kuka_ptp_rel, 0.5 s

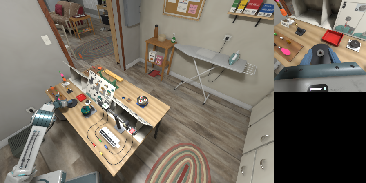R joints 33 56 46 92 59 -41 107, 786 -95 900, 74 -29 -60, -38 -93 -1, 52. Torso joints 483. Base. Camera -126 -601 1811, 67 -17 -72, -26 -97 -1

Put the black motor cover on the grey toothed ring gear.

PTP_REL {A1 -0.92, A2 1.99, A3 -0.68, A4 -1.97, A5 -1.25, A6 0.16, A7 0.13}
